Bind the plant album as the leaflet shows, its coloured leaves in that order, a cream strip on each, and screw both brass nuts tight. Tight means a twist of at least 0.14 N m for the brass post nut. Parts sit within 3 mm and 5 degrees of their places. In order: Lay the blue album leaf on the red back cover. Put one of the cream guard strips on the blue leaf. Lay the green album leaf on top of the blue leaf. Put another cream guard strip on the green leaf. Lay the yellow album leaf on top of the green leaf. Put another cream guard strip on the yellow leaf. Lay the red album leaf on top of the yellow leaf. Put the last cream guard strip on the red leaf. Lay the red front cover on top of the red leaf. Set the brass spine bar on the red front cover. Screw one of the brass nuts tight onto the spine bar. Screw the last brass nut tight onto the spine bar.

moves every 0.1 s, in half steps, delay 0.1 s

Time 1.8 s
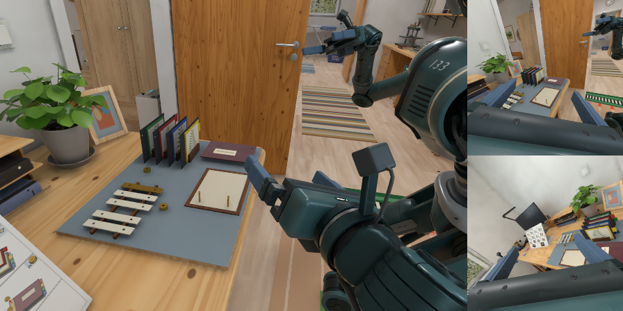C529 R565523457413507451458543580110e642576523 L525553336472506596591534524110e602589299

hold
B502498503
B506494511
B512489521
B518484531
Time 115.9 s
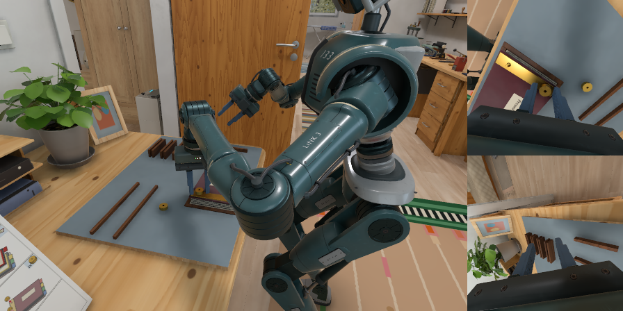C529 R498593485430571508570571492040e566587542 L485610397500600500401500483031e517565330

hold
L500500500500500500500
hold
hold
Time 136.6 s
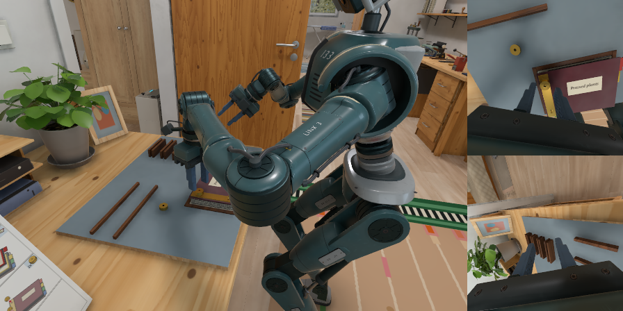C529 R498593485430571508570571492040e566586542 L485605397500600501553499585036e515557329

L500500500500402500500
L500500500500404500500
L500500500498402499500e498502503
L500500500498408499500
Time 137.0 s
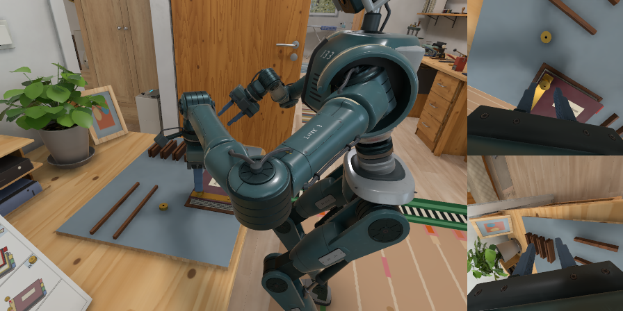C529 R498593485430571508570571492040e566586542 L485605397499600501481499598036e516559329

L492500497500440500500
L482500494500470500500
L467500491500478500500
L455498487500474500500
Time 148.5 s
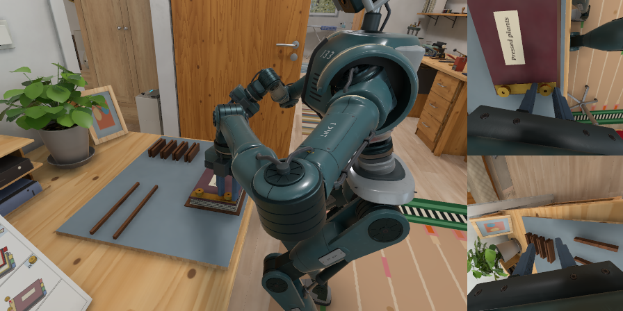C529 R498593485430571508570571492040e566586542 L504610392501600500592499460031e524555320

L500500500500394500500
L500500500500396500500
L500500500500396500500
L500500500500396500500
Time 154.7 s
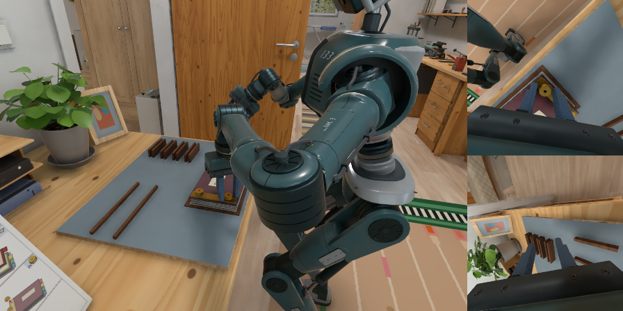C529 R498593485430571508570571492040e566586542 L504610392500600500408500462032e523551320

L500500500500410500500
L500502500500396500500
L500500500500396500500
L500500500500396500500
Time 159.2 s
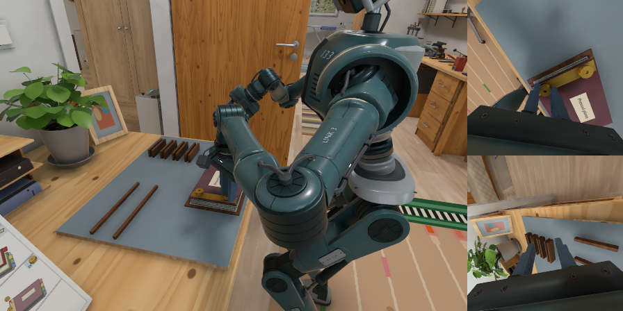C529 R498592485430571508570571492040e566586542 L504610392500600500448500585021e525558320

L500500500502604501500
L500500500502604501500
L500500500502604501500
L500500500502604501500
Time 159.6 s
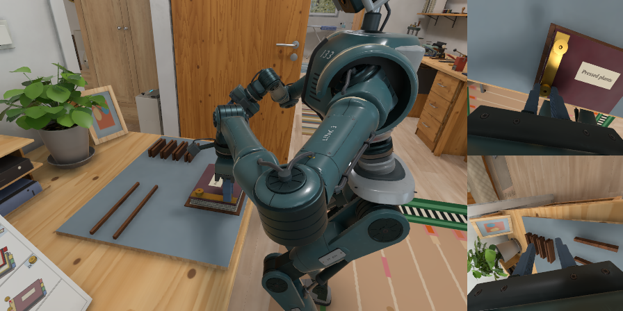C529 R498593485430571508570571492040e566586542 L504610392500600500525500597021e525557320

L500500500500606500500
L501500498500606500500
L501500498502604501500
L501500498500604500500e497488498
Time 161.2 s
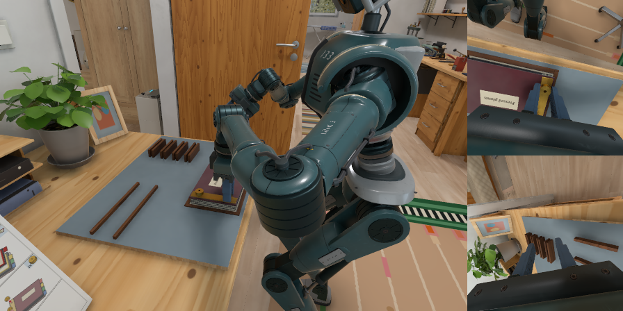C529 R498593485430571508570571492040e566587542 L504610392500600500468500405021e523553320

L500500500500602500500
L500500500500592500500
L500500500500574500510
L500500500500544500500
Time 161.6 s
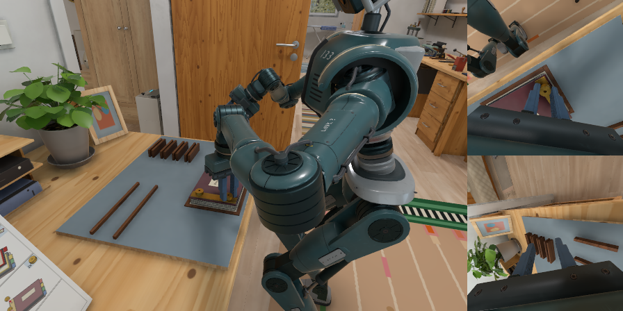C529 R498593485430571508570571492040e566587542 L504610392500600500413500450021e523551320

hold
hold
hold
hold
L500500500500456500500
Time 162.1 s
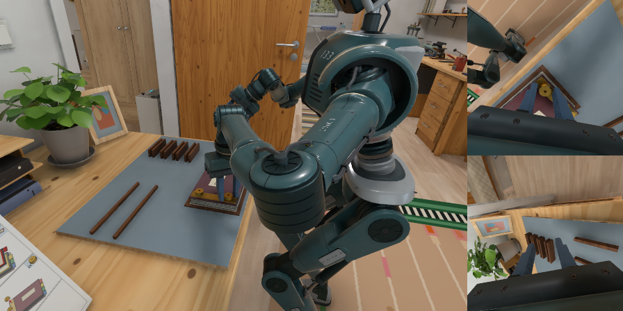C529 R498593485430571508570571492040e566587542 L504610392500600500408500462031e523551320

L500500500500410500500
L500500500500396500500
L500500500500396500500
L500500500500396500500
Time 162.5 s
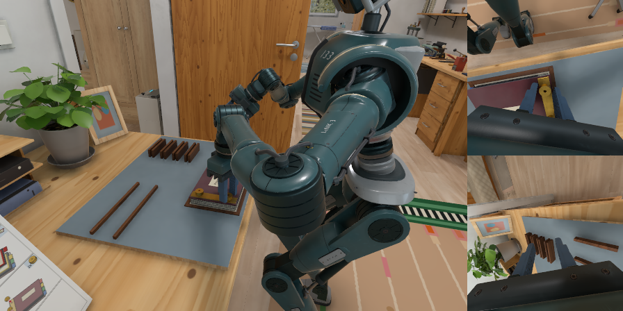C529 R498593485430571508570571492040e566587542 L504610392500600500448500414031e523552320

L500500500500396500500e500498500
L500500500500396500500
L500500500500394500500
L500500500500394500500
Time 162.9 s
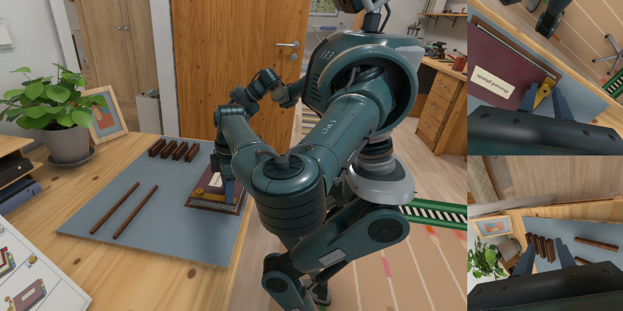C529 R498593485430571508570571492040e566586542 L504610392500600500526500403031e523553320

L500500500500396500500
L500500500500396500500
L500500500501396498500
L500500500500396500500
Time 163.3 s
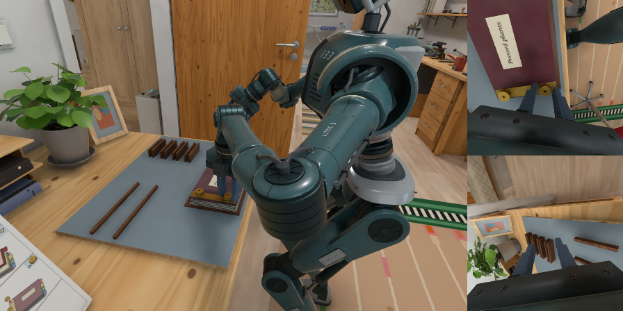C529 R498593485430571508570571492040e566586542 L504610392500600500587500451031e524554320

L500500500498394499500e498498499
L500500500500394500500
L500500500500396500500
L500500500500396500500
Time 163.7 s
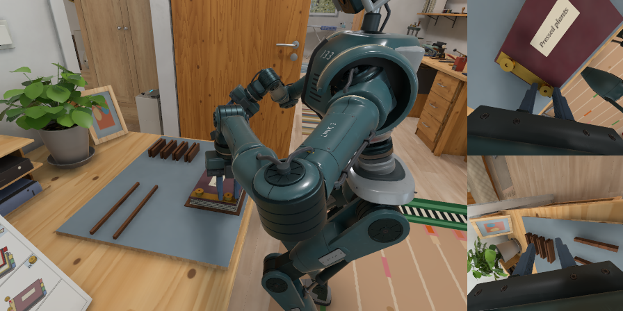C529 R498593486430571508570571492040e566587542 L504610392500600500596500530031e524554320

L500500500500396500500
L500500500500396500500
L500500500500396500500
L500500500500394500500
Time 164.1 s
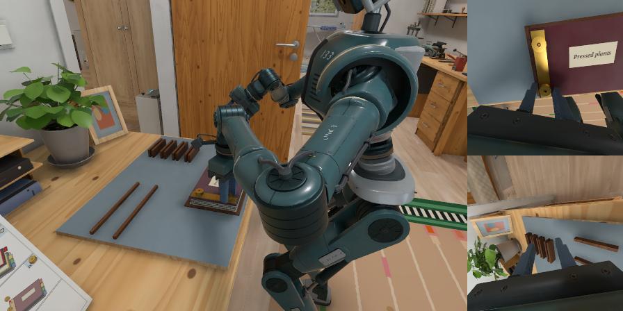C529 R498593485430571508570571492040e566587542 L504610392500600500545500589031e525556320

L500500500498394499500
L500500500498396499500
L500500500500396500500e500500500
L500500500500396500500
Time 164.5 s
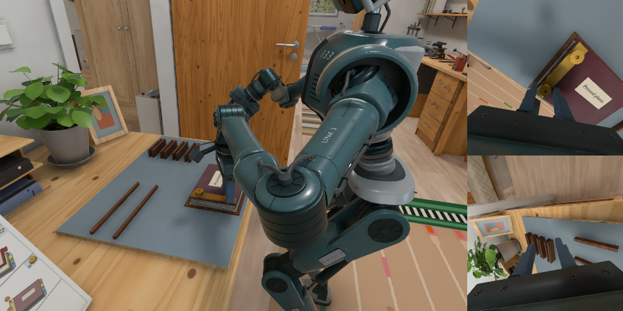C529 R498593485430571508570571492040e566587542 L504610392500600500467500594031e525558320

L500500500500396500500
L500500500500396500500
L500500500500398500500
L500500500501408498500
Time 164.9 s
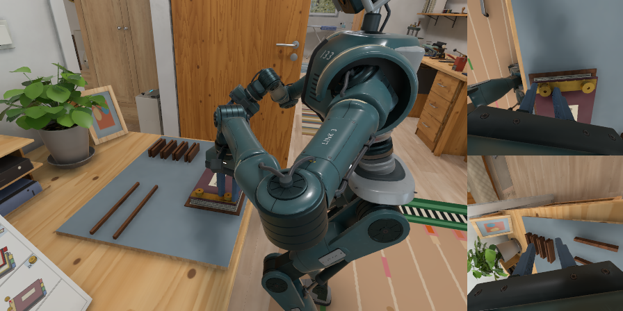C529 R498593485430571508570571492040e566587542 L504610392499600500409499542031e525558320

L500500500501426498500
L500500500500456500500
hold
hold
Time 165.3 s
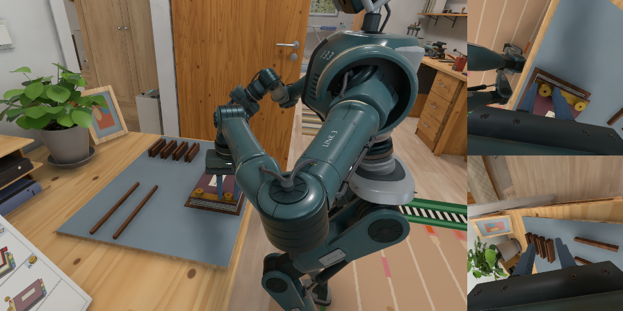C529 R498593485430571508570571492040e566587542 L504610392500600500400500498031e526560320

L500500500500502500469
hold
hold
hold
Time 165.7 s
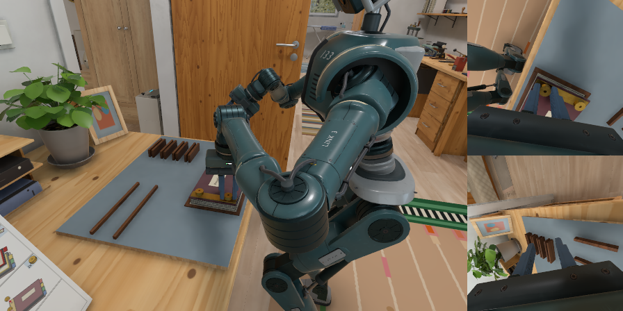C529 R498593485430571508570571492040e566587542 L504610392500600500400500498021e526560320

hold
hold
L500500500500544500500
L500500500500588500500
L500500500500602500500e496488499
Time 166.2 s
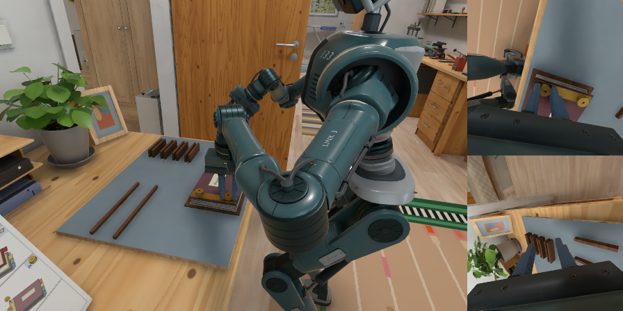C529 R498593485430571508570571492040e566587542 L504610392500600500402500522020e526560320

L500500500500604500500
L500500500500606500500
L500500500500606500500
L500500500502604501500
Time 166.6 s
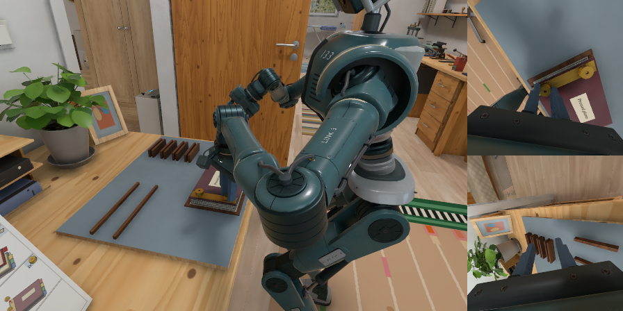C529 R498593485430571508570571492040e566587542 L504610392500600500448500585020e525558320

L500500500502604501500
L500500500502604501500
L500500500500604500500
L500500500500604500500
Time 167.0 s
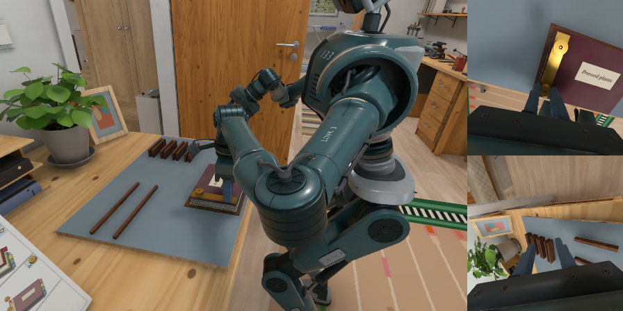C529 R498593485430571508570571492040e566587542 L504610392500600500525500597020e525557320

L501500498502604501500e500486497
L501500498502604501500
L501500498500606500500
L501500498500606500500
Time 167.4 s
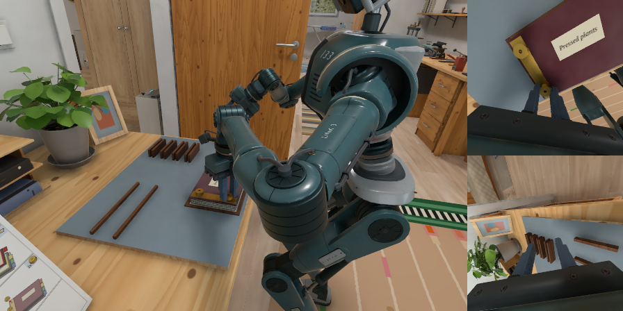C529 R498593486430571508570571492040e566587542 L504610392500600501587500550020e524555320

L501500498500604500500
L501500498500604500500
L501500498500604500500
L500500500499604502500
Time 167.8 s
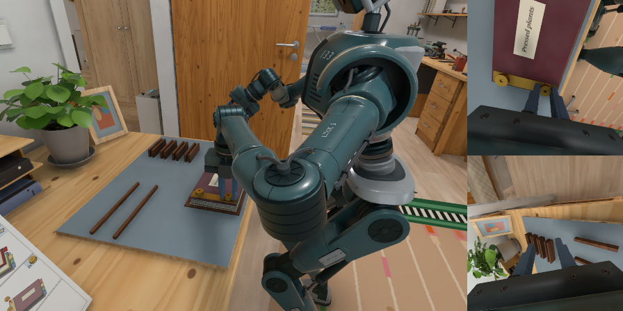C529 R498593486430571508570571492040e566587542 L504610392501600500596500472020e524554320

L498500499499606502500
L498500499500606500500
L498500499500604500500e499488494
L498500499502604501500
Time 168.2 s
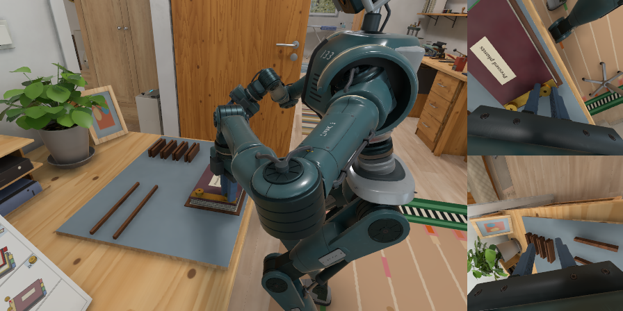C529 R498593485430571508570571492040e566587542 L504611392500600500546499411020e523554320

L498500499502604501500
L498500499500604500500
L500500500500604500500
L500500500500604500500
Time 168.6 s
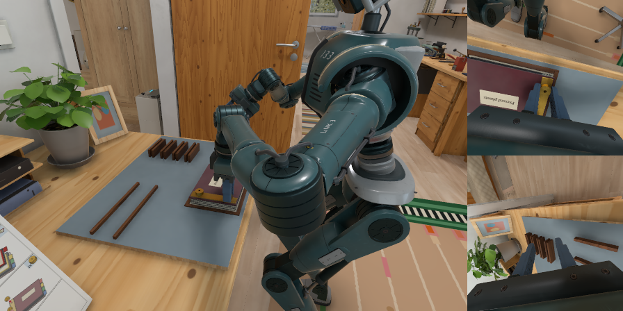C529 R498593485430571508570571492040e566586542 L504611392500600500469500405020e523552320

L500500500500602500500
L500500500500592500500
L500500500500574500511
L500500500500544500500
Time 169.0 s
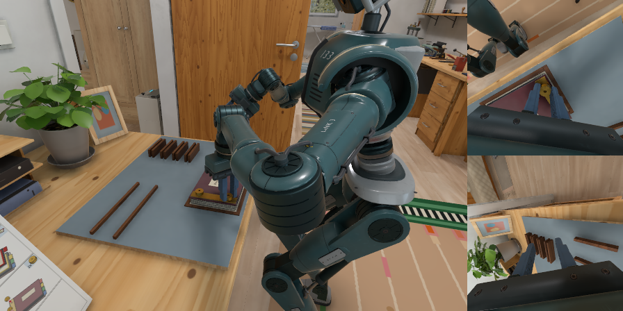C529 R498593485430571508570571492040e566586542 L504611392500600500414500450020e523552320

hold
hold
hold
hold
L500500500500456500500
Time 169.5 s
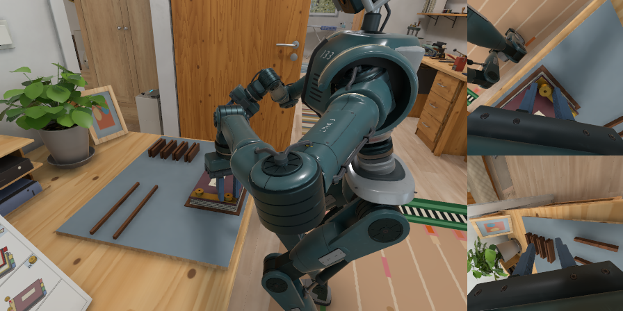C529 R498593485430571508570571492040e566586542 L504611392500600499408500461031e523552320

L500500500500410500500
L500500500500396500500e501500498
L500502500500396500500
L500500500500396500500
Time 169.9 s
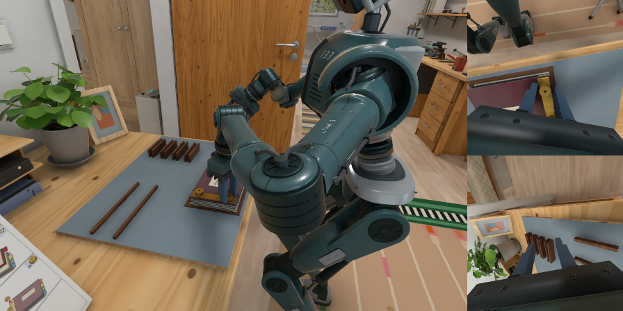C529 R498593485430571508570571492040e566586542 L504611392500600500449500414031e523552320

L500500500500396500500
L500500500500396500500
L500500500500396500500
L500500500500396500500e500498500
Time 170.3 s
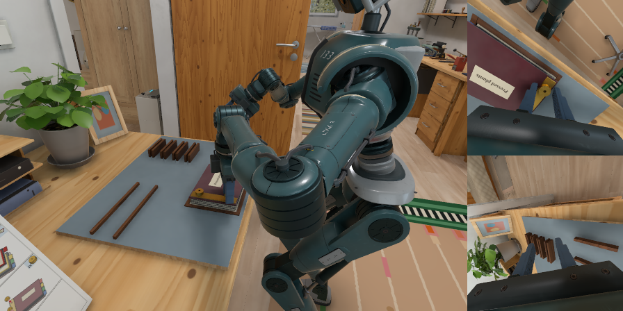C529 R498593485430571508570571492040e566586542 L504611392500600500526500404031e523553320

L500500500500394500500
L500500500500394500500
L500500500500396500500
L500500500500396500500
